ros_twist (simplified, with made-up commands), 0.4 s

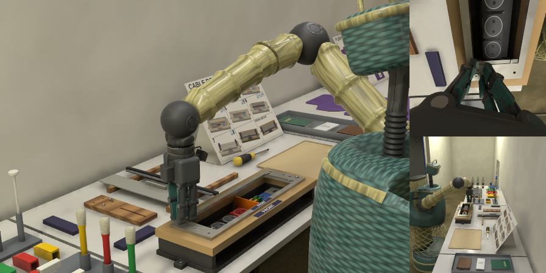R 446 240 101, 0 -1 -100, -100 7 0, 17. Base. Camera -621 964 698, 77 -57 -30, -60 -80 -2

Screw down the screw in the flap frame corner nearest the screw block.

twist: {linear: {x: 0.020, y: 0.010, z: -0.002}, angular: {x: 0.00, y: 0.02, z: 2.03}}
gripper: {position: 0.017}
cmd_vel: {linear: {x: 0.000, y: 0.000}, angular: {z: 0.000}}
